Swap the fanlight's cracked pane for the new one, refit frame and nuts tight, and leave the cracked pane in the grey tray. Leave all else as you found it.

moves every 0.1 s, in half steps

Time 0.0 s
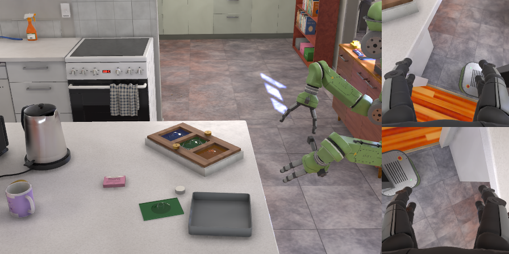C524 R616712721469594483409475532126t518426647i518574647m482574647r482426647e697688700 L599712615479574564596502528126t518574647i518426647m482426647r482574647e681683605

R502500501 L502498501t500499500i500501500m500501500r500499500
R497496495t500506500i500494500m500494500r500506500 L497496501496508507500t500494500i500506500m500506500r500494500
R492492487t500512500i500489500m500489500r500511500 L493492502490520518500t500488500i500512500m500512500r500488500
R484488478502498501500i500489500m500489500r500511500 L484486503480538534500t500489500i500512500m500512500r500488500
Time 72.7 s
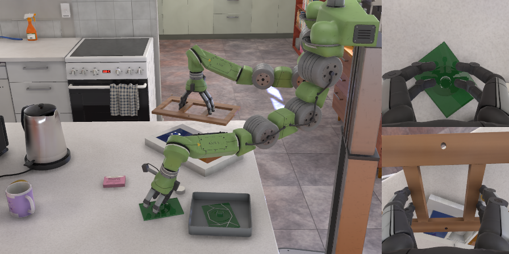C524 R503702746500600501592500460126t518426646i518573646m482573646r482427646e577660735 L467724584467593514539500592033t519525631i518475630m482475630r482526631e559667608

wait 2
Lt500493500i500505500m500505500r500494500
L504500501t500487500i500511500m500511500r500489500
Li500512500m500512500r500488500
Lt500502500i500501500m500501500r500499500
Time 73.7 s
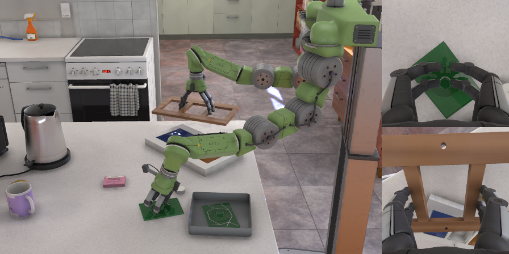C524 R503702746500600501592500460126t518426646i518573646m482573646r482427646e577660735 L467725584467593514539500592012t519515629i518487628m482483630r482517630e559667608

L501494503i500505499m500508497
L503492503r500492497
L504490501
L504484501
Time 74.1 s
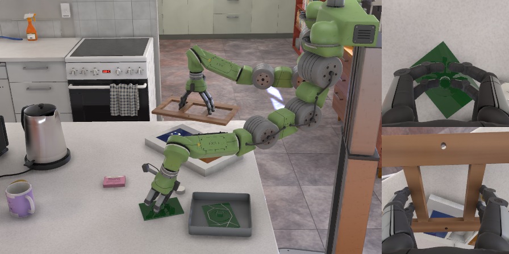C524 R503702746500600501592500460126t518426646i518573646m482573646r482427646e577660735 L467724584467593514539500592005t519512628i518491627m482483630r482517630e559667608

L502466501
L502448501
L504434501
L504430501
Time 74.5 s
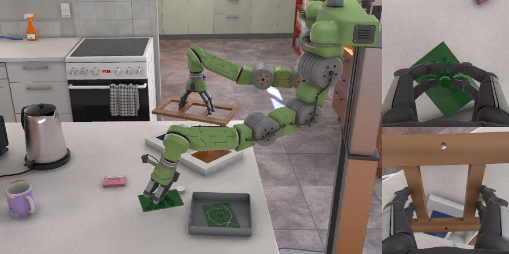C524 R503702746500600501592500460126t518426646i518573646m482573646r482427646e577660735 L467714584466593514538500592005t519512628i518491627m482483630r482517630e559664608

L503440503
L503456503
L501476503
L502488501
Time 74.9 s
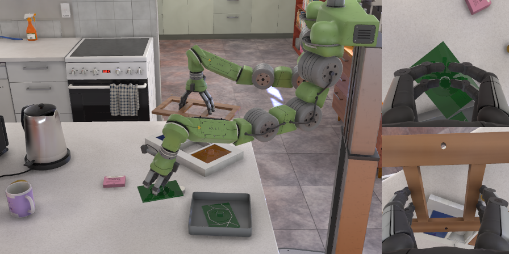C524 R503702746500600501592500460126t518426646i518573646m482573646r482427646e577660735 L467707584466593514539500592005t519512628i518491627m482483630r482517630e558660608

hold
hold
hold
hold
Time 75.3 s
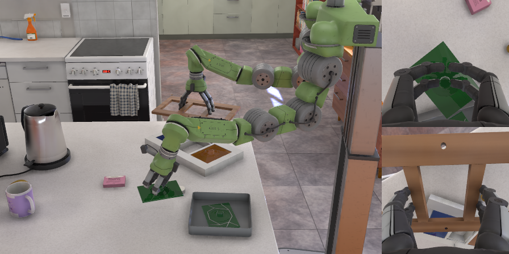C524 R503702746500600501592500460126t518426646i518573646m482573646r482427646e577660735 L467707584467593514539500592005t519512628i518491627m482483630r482517630e558660607

hold
hold
L507496517500498500500
L511496535500496500500
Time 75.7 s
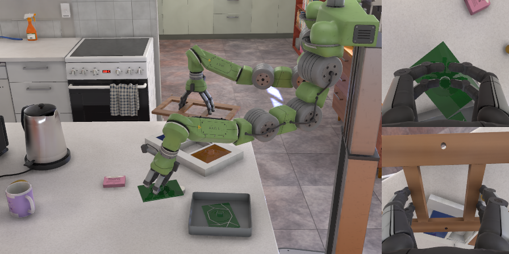C524 R503702746500600501592500460126t518426646i518573646m482573646r482427646e577660735 L467707586466593514538500593005t519512628i518491627m482483630r482517630e558660608

L520498566500492500500
L528498592500490500500
L532498612500488500500
L533496621500486500500
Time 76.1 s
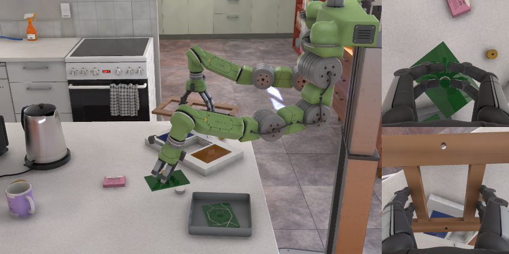C524 R503702746500600501592500460126t518426646i518573646m482573646r482427646e577660735 L472707605465593511530500595005t519512628i518491627m482483630r482517630e566664618

L534498625501484498500
L534498625501484498500
R502496501499500502500 L533498623503486499500
L533498621502486501500
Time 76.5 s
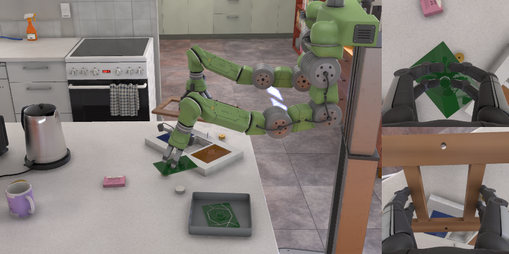C524 R503702746500600500592500460126t518426646i518573646m482573646r482427646e577660735 L479707630464593507520500598005t519512628i518491627m482483630r482517630e575667629

L533500621502486501500
L535498623500486500500
L535498623501486498500
L533498621503484499500
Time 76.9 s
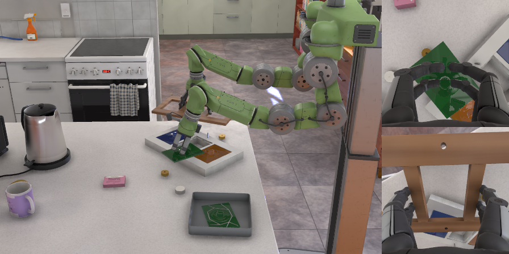C524 R503702746500600500592500460126t518426646i518573646m482573646r482427646e577660736 L485707655464593503509500600005t519512628i518491627m482483630r482517630e581667637

L533500621502484501500
L533500621500486500500
L533498615500488500500
L529496602503488499500
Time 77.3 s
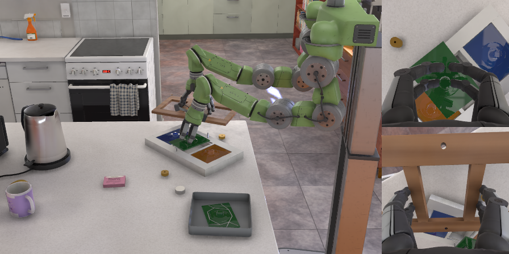C524 R503702746500600500592500460126t518426646i518573646m482573646r482427646e577660736 L491708677463593499500501600005t519512628i518491627m482483630r482517630e582666645

L523496577503490499500
L516498547502494501500
L509498522
L504498506
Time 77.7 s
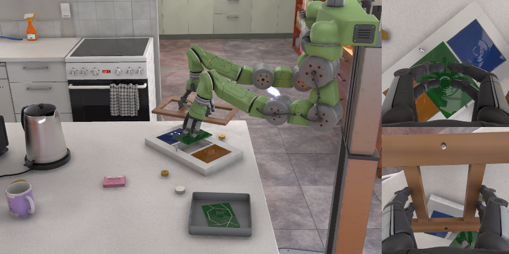C524 R503702746500600500592500460126t518426646i518573646m482573646r482427646e578660736 L494707689463593498495500600005t519512628i518491627m482483630r482517630e581664649

hold
hold
hold
hold
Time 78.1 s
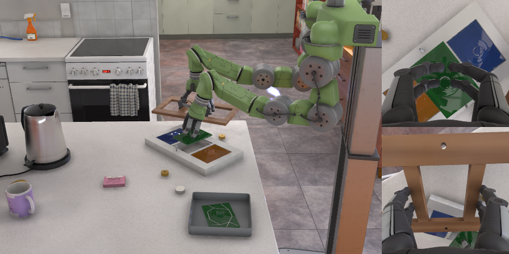C524 R503702746500600500592500460126t518426646i518573646m482573646r482427646e578660736 L494707689463593498495500600005t519512628i518491627m482483630r482517630e581664649

hold
L503504499
L503514497
L503524497498500499500
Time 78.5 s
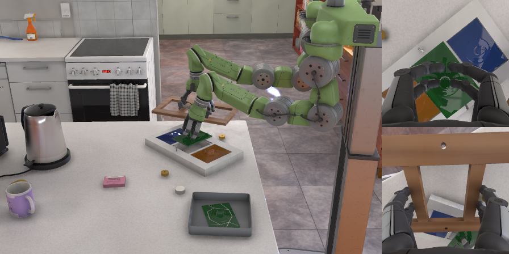C524 R503702746500600500592500460126t518426646i518573646m482573646r482427646e578660736 L494710689463593498495500600005t519512628i518491627m482483630r482517630e581665649

L503528499
L502528501
L504524499
L503516499
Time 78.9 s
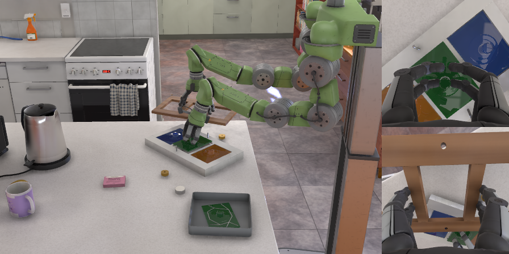C524 R503702746500600500592500460126t518426646i518573646m482573646r482427646e578660736 L494716689464593498495500600005t519512628i518491627m482483630r482517630e582667649

L503512497
L503506499
L504504499
hold
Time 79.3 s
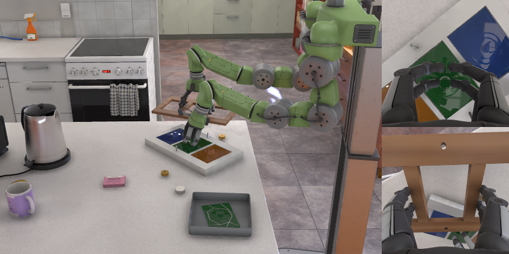C524 R503702746500600500592500460126t518426646i518573646m482573646r482427646e578660736 L494718689463593498495500600005t519512628i518491627m482483630r482517630e582668649

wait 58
Rt501518504i499462506m499463506r499544506
hold
hold
hold
hold
hold
hold
hold
hold
hold
hold
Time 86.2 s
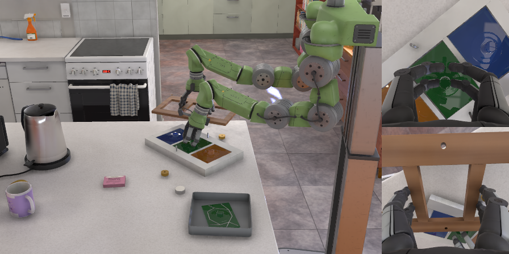C524 R503702746500600500592500460126t519426646i518573646m482573646r482427646e578660736 L494718689463593498495500600005t519512628i518491627m482483630r482517630e582668649

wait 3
L503498499t500501501i500498501m500506497r500494497
L503500499t500506502i500492502m500500499r500500499
Lt500511502i500486503m500494500r500506500
Lt500511502i500486503m500492500r500508500
Lm500492501r500508501
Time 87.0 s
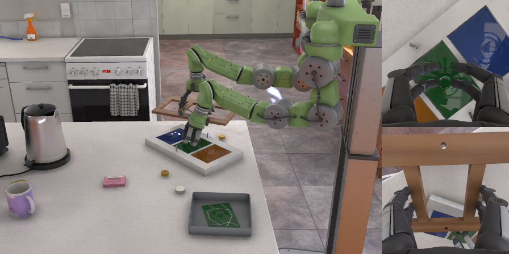C524 R503702746500600500592500460126t519426646i518573646m482573646r482427646e578660736 L494718689463593498495500600021t519520630i518482629m482480630r482519630e582668649

R503498497 L503494499m500496501r500505501
R502498488500502500500 L503484499r500502500
R501500477500504500500 L501472496
R499500458500510500500 L496462482
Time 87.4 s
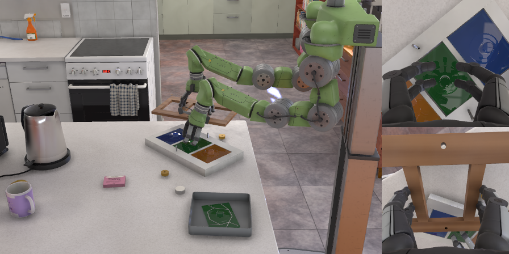C524 R503702744500600500591500459126t519426646i518573646m482573646r482427646e577660735 L494715689463593498495500600033t519525631i518475631m482475631r482525631e582667649

R498502436500514500500 L487456464501502498500
R496504418500516500500 L477462442501504498500
R494506410500518500500 L470472425498506499500
R494506405497518501500 L463486408498508499500
